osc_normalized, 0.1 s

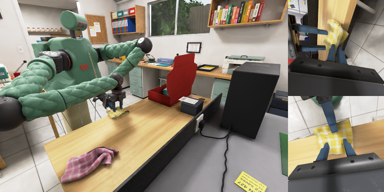R 520 -173 39, -10 4 -99, 37 93 0, 46. L 475 -151 10, 85 -33 -42, -39 16 -91, 9. Base. Camera 1003 -838 468, -36 85 -39, 92 38 -2

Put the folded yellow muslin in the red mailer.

[0.013, -0.016, 0.051, 0.000, 0.000, 0.000, 0.32, 0.002, 0.002, 0.005, 0.005, 0.015, 0.000, 0.88, 0.000, 0.000, 0.000]
